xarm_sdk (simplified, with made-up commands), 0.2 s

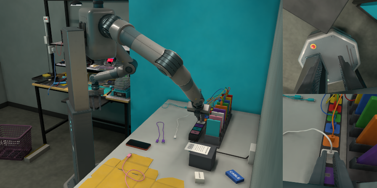R 553 -441 891, 49 42 -76, 64 -77 -1, 16. L 85 328 736, -4 -23 -97, 99 -16 0, 40. Base. Camera -393 -1644 1605, 38 86 -35, 91 -41 0
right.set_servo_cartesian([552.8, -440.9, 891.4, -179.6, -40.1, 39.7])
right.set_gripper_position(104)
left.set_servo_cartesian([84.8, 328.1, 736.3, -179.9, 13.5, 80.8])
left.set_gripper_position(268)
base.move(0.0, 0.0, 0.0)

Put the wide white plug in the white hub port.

right.set_servo_cartesian([554.8, -438.6, 888.4, -179.7, -40.2, 39.7])
right.set_gripper_position(0)
left.set_servo_cartesian([84.9, 328.1, 736.2, -179.9, 13.5, 80.8])
